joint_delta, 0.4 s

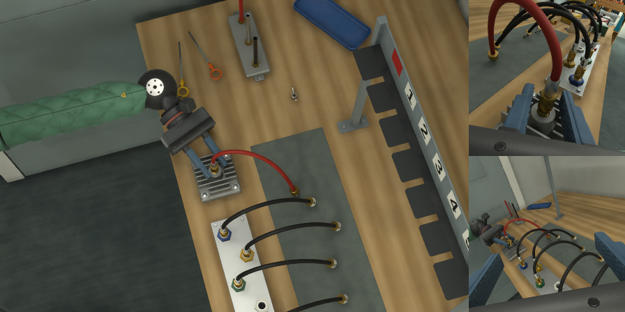R joints 2 20 -20 132 -121 55 -27, 579 3 1075, 43 87 -22, 89 -45 -3, 110. L joints -19 30 17 105 -75 68 -80, 556 425 866, 49 -83 -26, -86 -51 0, 32. Torso joints 829. Camera 580 -156 2430, 1 36 -93, 99 -12 -3

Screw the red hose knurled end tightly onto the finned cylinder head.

R502499499499499501501500 L434382535608289249678500
